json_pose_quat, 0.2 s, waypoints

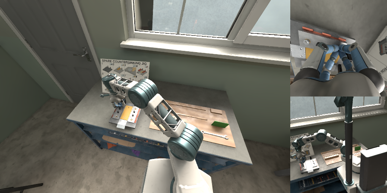R 474 489 61, 11 -4 -99, 89 -44 12, 5, tips 0 -12 157, 13 0 158, 0 12 158, -13 0 157. Base. Camera 16 182 728, 65 16 -74, 24 -97 0
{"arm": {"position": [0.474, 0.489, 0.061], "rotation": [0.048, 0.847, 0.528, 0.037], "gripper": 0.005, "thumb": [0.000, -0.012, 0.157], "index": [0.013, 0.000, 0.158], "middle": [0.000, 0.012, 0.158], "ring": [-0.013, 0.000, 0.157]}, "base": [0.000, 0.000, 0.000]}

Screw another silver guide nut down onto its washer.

{"arm": {"position": [0.474, 0.489, 0.057], "rotation": [0.026, 0.993, 0.100, 0.052], "gripper": 0.000, "thumb": [0.000, -0.011, 0.157], "index": [0.008, 0.000, 0.156], "middle": [0.000, 0.009, 0.157], "ring": [-0.008, 0.000, 0.156]}, "base": [0.000, 0.000, -0.001]}
